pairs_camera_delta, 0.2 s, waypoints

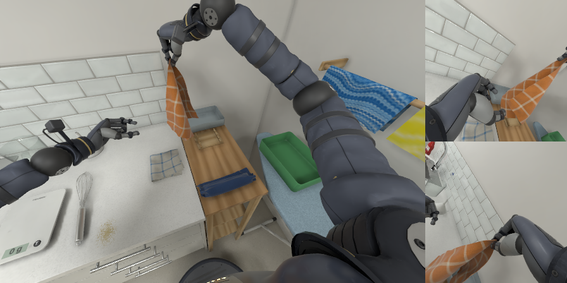R -133 -257 476, -26 36 89, -81 -58 0, 0, tips 13 41 125, 17 51 125, 6 45 63, -10 43 56, -22 41 51. L -280 -49 530, 84 -8 53, 43 70 -57, 25, tips 15 -19 124, 15 -75 125, 6 -43 74, -10 -40 66, -21 -39 60. Base. Head -20 46. Camera 1493, 0 -70 -72

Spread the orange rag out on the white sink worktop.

R: position x=-9 y=+15 z=-6 rotation rx=+0.2 ry=-11.4 rz=-11.5 thumb thumb_x=+4 thumb_y=+26 thumb_z=-11 index index_x=+5 index_y=-24 index_z=-12 middle middle_x=+0 middle_y=+0 middle_z=+0 ring ring_x=+0 ring_y=+0 ring_z=+0 little little_x=+0 little_y=+0 little_z=+0 | L: position x=-7 y=+15 z=+4 rotation rx=-0.9 ry=+2.3 rz=+1.6 grip=+1 thumb thumb_x=+0 thumb_y=+0 thumb_z=+0 index index_x=+1 index_y=-1 index_z=+0 middle middle_x=+0 middle_y=+0 middle_z=-1 ring ring_x=+0 ring_y=-1 ring_z=-1 little little_x=+0 little_y=+0 little_z=-1
